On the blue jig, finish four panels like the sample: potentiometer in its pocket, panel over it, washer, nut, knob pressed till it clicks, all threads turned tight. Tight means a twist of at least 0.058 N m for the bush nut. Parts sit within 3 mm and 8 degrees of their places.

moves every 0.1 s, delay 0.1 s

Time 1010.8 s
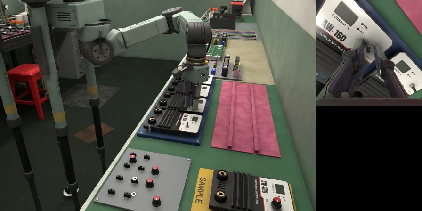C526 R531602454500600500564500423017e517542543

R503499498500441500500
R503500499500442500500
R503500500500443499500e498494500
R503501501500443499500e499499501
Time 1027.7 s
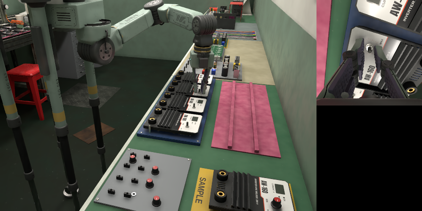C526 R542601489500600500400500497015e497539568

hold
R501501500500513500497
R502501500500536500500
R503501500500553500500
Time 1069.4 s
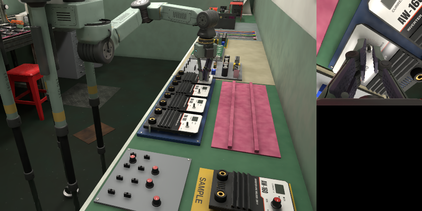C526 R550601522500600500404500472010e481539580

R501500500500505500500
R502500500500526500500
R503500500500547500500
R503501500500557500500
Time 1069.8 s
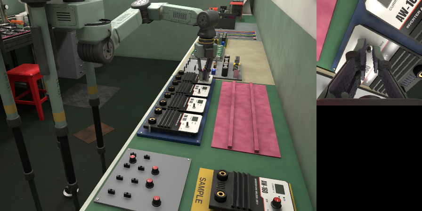C526 R551601522500600500400500496010e482542580

R503501499500559500500e506518502
R503501498500560500500
R503501498500560500500
R503501498500560500500
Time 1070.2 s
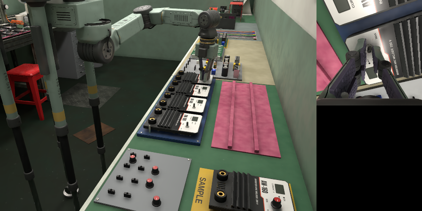C526 R552601521500600500432500573010e485548580

R502502497499559500500
R501502497499560500500
R501502497500560499500
R500502497500559499500
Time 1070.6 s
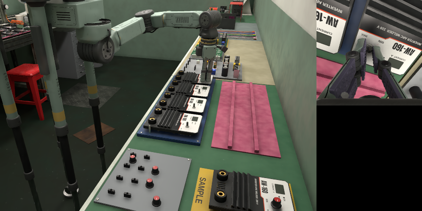C526 R552601520499600500511500599010e486552580

R500502497500560500500e503513500
R499502497500559500500e501504500
R499502498500560500500e499496500
R498502498500560500500
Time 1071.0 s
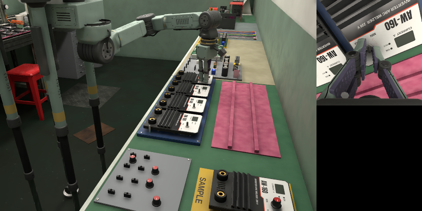C526 R552601519500600500582500557010e487554580

R498502499499560500500
R498502499499560500500
R498502500500559499500e495493502
R498502501500561499500
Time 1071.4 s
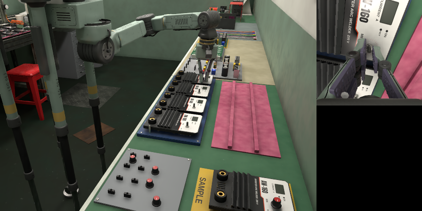C526 R551601519500600500597500474010e486554581

R498502501500560500500
R499502502500560500500
R499502502500560500500e496496502
R500502502500560500500e495491502
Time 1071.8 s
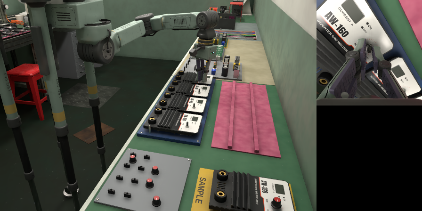C526 R550601520500600500543500410010e485555581

R500502503500560500500
R501502503500559500500
R501502502500555500500
R501502501500533500500
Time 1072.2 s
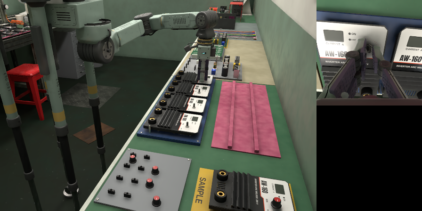C526 R549601521500600500460500408010e485556582

R501502500500513500500
hold
R501502500500500500500
hold
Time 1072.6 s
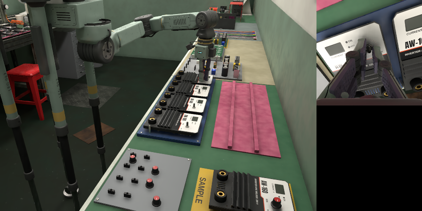C526 R550601521500600500442500418010e485556582

hold
R500500500500500500500
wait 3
R500500500500500500507
hold
hold
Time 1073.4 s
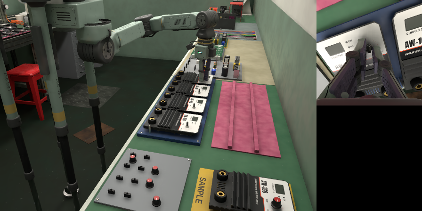C526 R550601521500600500442500419011e485556582

hold
R500500500500497500500
R500500499500477500500
R500499498500455500500
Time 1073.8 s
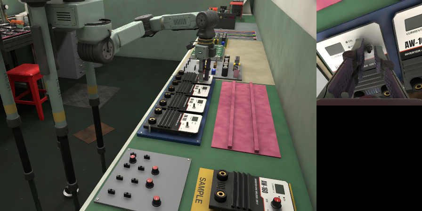C526 R550601521500600500453500412017e485556582

R499499497500444500500
R499500496500440500500
R501500497500440499500
R502500497500439500500
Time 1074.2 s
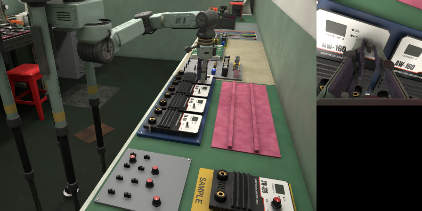C526 R549601520500600500523500403017e484551581

R502500498500439500500
R502500498500439500500
R503500499500440499500
R503500499499439500500
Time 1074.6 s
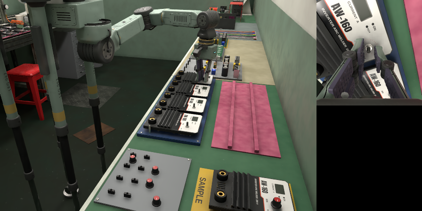C526 R551601519500600501594500466017e484545580

R503500499499441500500
R503500501500439500500
R503499501500439500500
R503500502500440500500
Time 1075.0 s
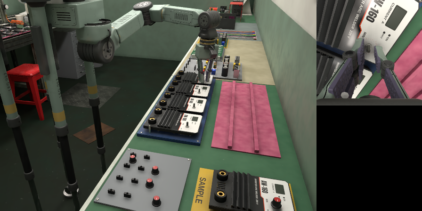C526 R552601519500600500592500540017e484539578

R502500503500439500500
R502500503500439500500e499499500
R501500503500439500500
R500500503500439500500e499503502
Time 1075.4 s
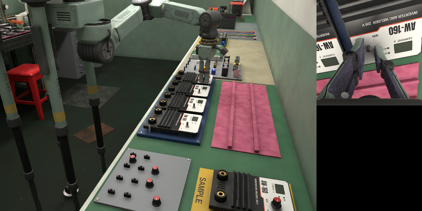C526 R553601520500600500527500596017e483536578

R499500503501441500500e498504503
R499502503500440500500
R498503503500439500500e496499502
R497501503500440500500e497501502
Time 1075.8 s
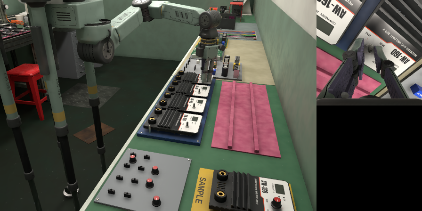C526 R552602521500600500444500583017e482536578

R497501501500440500500
R497501501500441500500e498503502
R498501499500461500500
R499501500500484500493
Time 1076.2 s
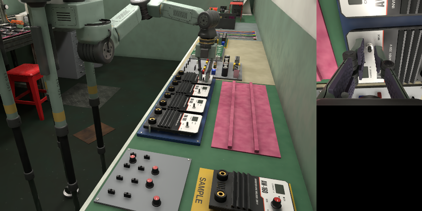C526 R551602522500600500401500515017e481537579

R500501500
R500501500500500500500
hold
R501501500500503500497
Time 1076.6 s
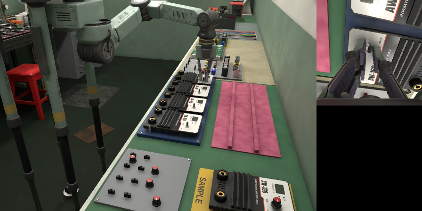C526 R551602522500600500400500509010e481537579

R502501500500522500500
R503500499500545500500e505516503
R503500499500557500500
R503500498500560500500
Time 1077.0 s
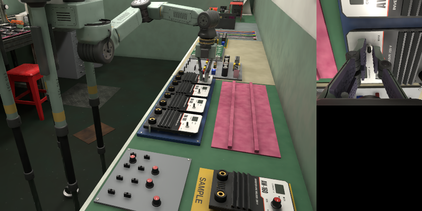C526 R552602522500600500413500550010e483542580

R503501498500560500500
R502501497500561500500
R501501497500560500500
R501501497500559500500
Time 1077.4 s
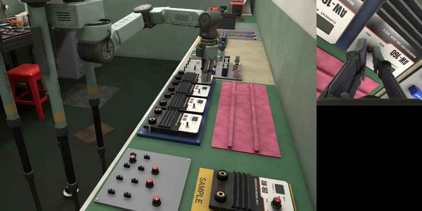C526 R552602520500600500492500600010e485547580

R500501497500560500500
R499501497500560500500
R499501498500562500500
R498501498499562500500
